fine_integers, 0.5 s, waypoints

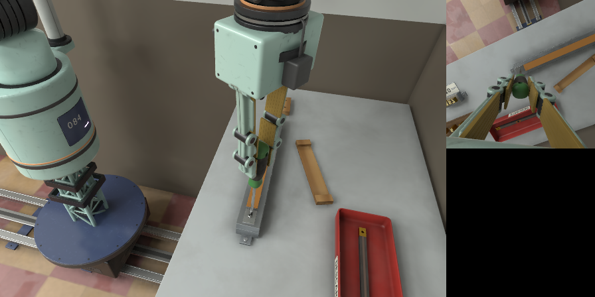R 768 -257 221, 0 0 -100, 53 85 0, 32. Camera 815 -641 600, -20 70 -68, 96 27 -1
76843,-25674,22094,8578,30205,-30,3199

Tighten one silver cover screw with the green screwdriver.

76710,-25654,22091,-4350,31082,-47,10
